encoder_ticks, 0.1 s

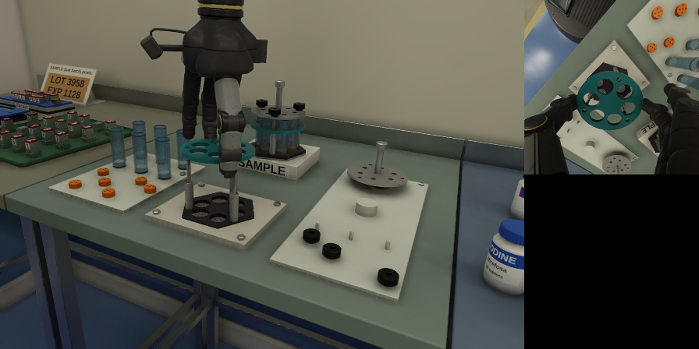R joints 33 72 -6 117 140 11 154, 418 -286 112, 1 2 -100, 87 50 2, 101, tips 0 -66 176, 30 95 176, 0 59 178, -30 96 176. Torso joints 954. Camera -119 -462 295, 91 18 -37, 21 -98 4
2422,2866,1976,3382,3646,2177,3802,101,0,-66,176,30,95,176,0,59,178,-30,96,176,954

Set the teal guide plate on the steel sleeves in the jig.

2426,2869,1977,3382,3644,2183,3800,86,0,-54,176,30,94,177,0,41,177,-30,95,176,954
